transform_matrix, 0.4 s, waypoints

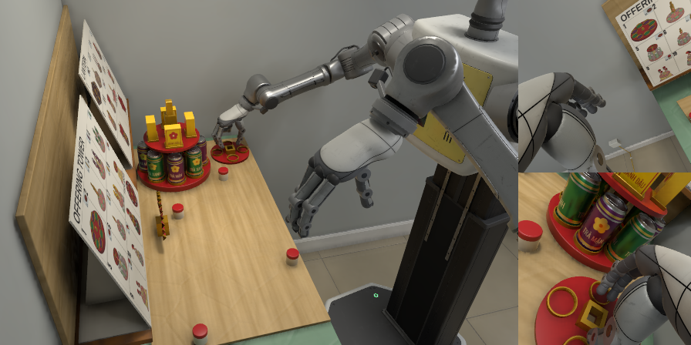R 361 -656 58, 1 1 -100, 98 -18 1, 45, tips 14 20 135, 26 81 136, 7 82 135, -11 44 71. L 572 238 515, 0 0 -100, -100 0 0, 104, tips 9 10 133, 25 -112 135, 7 -113 135, -11 -113 131. Base. Camera 907 649 948, -37 -72 -59, -90 43 4
right matrix: 0.184 0.983 0.009 0.361 0.983 -0.184 0.005 -0.656 0.007 0.008 -1.000 0.058; gripper: 0.045; thumb: 0.014 0.020 0.135; index: 0.026 0.081 0.136; middle: 0.007 0.082 0.135; ring: -0.011 0.044 0.071
left matrix: 0.000 -1.000 -0.003 0.572 -1.000 0.000 0.001 0.238 -0.001 0.003 -1.000 0.515; gripper: 0.104; thumb: 0.009 0.010 0.133; index: 0.025 -0.112 0.135; middle: 0.007 -0.113 0.135; ring: -0.011 -0.113 0.131
base: 0.000 0.000 0.000

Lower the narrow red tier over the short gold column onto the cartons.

right matrix: 0.182 0.983 0.008 0.361 0.983 -0.182 0.003 -0.658 0.004 0.007 -1.000 0.058; thumb: 0.013 0.020 0.135; middle: 0.007 0.081 0.135
left matrix: 0.000 -1.000 -0.001 0.572 -1.000 0.000 0.000 0.238 0.000 0.001 -1.000 0.516
